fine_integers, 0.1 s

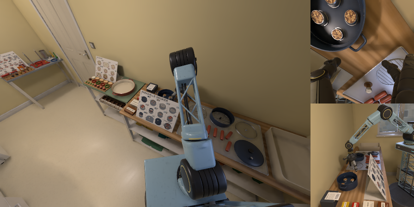R 781 -171 119, -6 0 -100, 6 -100 0, 120, tips 0 -75 177, 30 121 160, 0 69 178, -30 124 157. Base. Camera 18 193 933, 66 -9 -74, -13 -99 0
78134,-17107,11851,31386,959,-922,12010,0,-7480,17653,3034,12084,16045,0,6860,17845,-3034,12428,15726,0,0,0

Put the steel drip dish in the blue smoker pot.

74891,-21912,11904,31426,-1201,-946,10404,0,-6782,17602,3034,12435,15742,0,5757,17794,-3034,12496,15734,20,0,-2
